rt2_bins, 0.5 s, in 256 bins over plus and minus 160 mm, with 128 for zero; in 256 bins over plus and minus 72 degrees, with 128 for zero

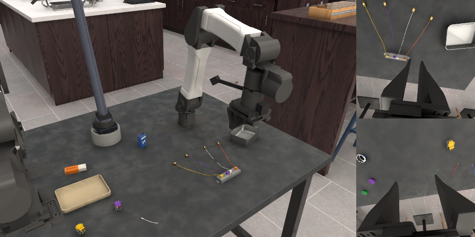R 397 -296 121, -1 0 -100, -7 100 0, 75. L 329 293 132, -8 -2 -100, -7 100 -2, 20. Camera 892 -250 575, -75 46 -48, 53 85 0

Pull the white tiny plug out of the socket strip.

0 128 128 128 128 128 128 0 177 95 82 129 127 132 186
